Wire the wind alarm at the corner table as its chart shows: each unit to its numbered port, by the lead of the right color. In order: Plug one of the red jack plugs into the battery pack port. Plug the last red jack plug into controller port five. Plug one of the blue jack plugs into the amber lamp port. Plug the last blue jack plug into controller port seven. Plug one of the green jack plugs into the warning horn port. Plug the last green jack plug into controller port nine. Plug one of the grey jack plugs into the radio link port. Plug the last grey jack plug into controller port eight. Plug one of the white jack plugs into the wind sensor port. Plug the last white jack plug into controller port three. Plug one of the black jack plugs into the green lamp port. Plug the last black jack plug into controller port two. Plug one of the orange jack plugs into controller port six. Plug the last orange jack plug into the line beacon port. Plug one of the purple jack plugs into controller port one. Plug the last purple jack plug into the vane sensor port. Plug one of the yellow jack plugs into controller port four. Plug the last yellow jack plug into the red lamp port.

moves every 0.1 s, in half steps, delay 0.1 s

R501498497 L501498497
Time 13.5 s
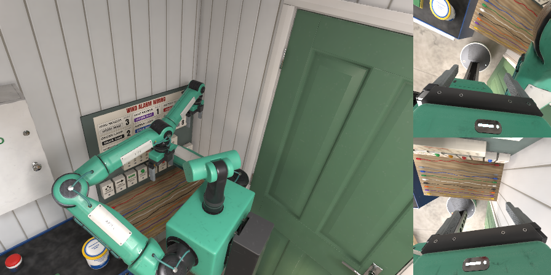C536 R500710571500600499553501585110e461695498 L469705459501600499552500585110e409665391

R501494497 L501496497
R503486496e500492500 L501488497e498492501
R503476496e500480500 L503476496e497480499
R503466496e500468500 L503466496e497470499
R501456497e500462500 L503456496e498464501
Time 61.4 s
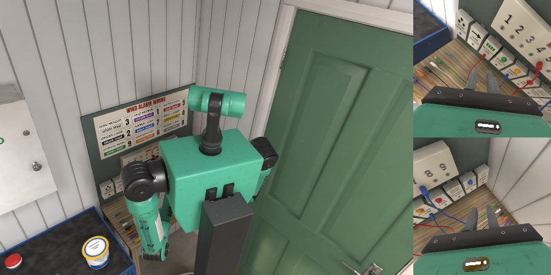C536 R499768569495571570597486521021e581762493 L439780516433565536528477593022e469768407

R547550537502538504500 L435502434501462497500
R538556533500538504500 L436510435500462496500
R532562529500536504500e475504494 L441528442497462495500
R526566527502536504500e471504496 L448546452497462493500
R524570526503538505500e465502497 L455562462494462492500
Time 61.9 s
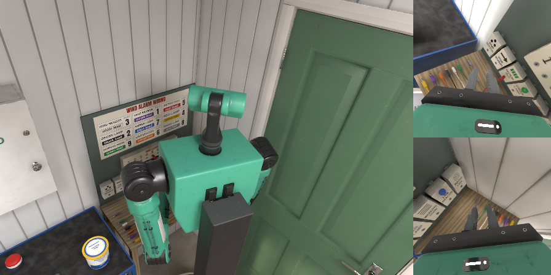C536 R510783579516572568599491487021e577763490 L423783500427567512494477597022e472767404

R522568523501538506500 L463570469494462492500
R522568523500536504500 L467574474491464491500e501500539
R521568521500536504500 L470574474491466491500e494502543
R518570520503536505500 L473574475490466489500e494500547
R516570519503536505500 L475576476490464489500e481500549
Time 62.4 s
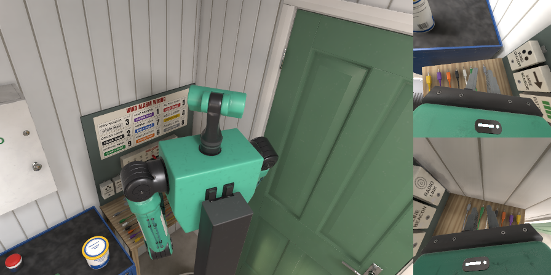C536 R517802586535573559589495454021e566763490 L412801492433572483461485591022e473767412

R511568515500534504500 L479574479489466490500e473500551
R507562514500534504500 L485570483489468490500e466500550
R501552511502526504500 L492560488489476492500e472498542
R499544507502518504500 L495552489493484495500e479496535
R500534504 L499540494496490497500e489498523
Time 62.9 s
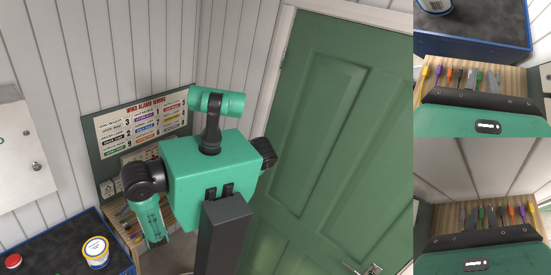C536 R519820592548574548571499430021e553760496 L407821487448574457435498576022e467767424

R502524504 L498528496e491498513
R503514501500500500500 L499516498502500499500
hold
hold
hold
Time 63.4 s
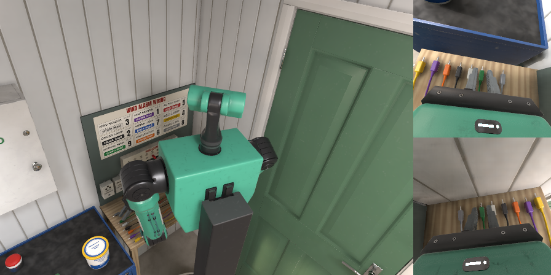C536 R519826593549574546568500427021e549757499 L407828486451574454432500573022e465767426

R498510501499502503500 L500512500
R497524504 L501526502500502500500
R497530504 L499532503
R498528501 L499530503
R499516498 L500518500
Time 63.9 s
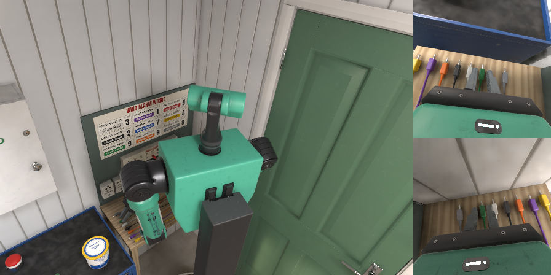C536 R518831594549575545568500426021e547756501 L407833487451574455432500574022e464767428

R500506496 L501508497
R501500497
hold
hold
hold
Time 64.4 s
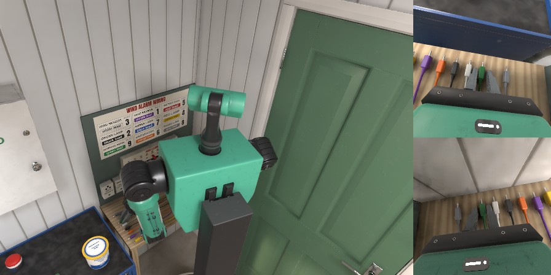C536 R518833594549575545568500427021e546755502 L406835487451574455432500574022e464767429

R501498497500500500478 L501500497500500500478
hold
L499500498
hold
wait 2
R499488498 L501484497
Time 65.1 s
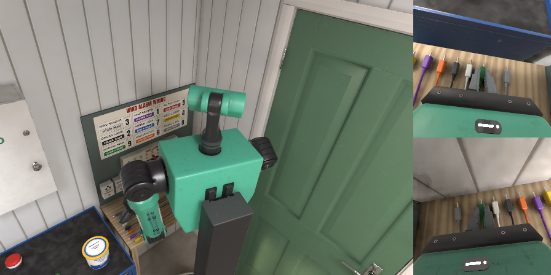C536 R518833593549575545568500427012e546755502 L407835487451574455432500574012e464767429

R498476496 L502464499
R499466494500498500500 L504442503503504501500
R501460493502494499500 L506426504506510504500
R501450493501486497500 L509414505512516506500
R500442491499476494500 L513408509517522507500e512504452
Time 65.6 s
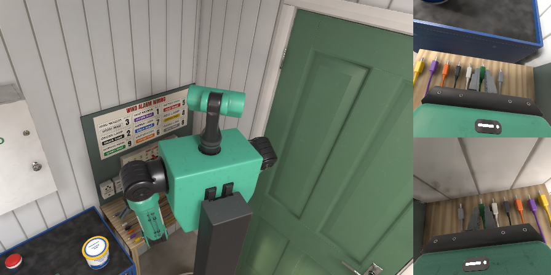C536 R517827593548575546569500428012e549757499 L407825488449575458435498576012e466767425

R500436491499468494500 L520408515520526508500e510504451
R498436487501464493500 L529410519518528509500e511502453
R498436486501464493500 L533412522518530509500e510502460
R492436484500464491500 L536412525518530509500e505500464
R486438480498464492500 L537412527518530509500e501500469
